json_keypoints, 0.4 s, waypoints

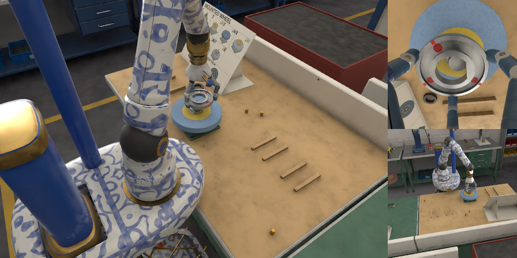R 370 247 138, 2 -1 -100, -78 62 -2, 100, tips 0 -61 147, 52 31 146, -46 27 147. Base. Camera -72 -432 759, 38 61 -70, 85 -53 0
{"arm": {"points": [367.9, 247.8, 258.3, 416.8, 209.4, 139.4, 322.8, 284.3, 137.3], "thumb": [0.0, -60.6, 146.5], "index": [51.8, 30.9, 146.4], "middle": [-45.9, 27.4, 146.5]}, "base": [0.0, 0.0, 0.000]}

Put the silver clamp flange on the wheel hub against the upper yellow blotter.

{"arm": {"points": [362.3, 249.6, 252.1, 404.3, 216.6, 132.4, 321.3, 281.5, 131.7], "thumb": [0.0, -30.1, 142.8], "index": [13.0, 8.6, 138.4], "middle": [-8.0, 6.1, 135.5]}, "base": [0.1, 0.0, 0.000]}
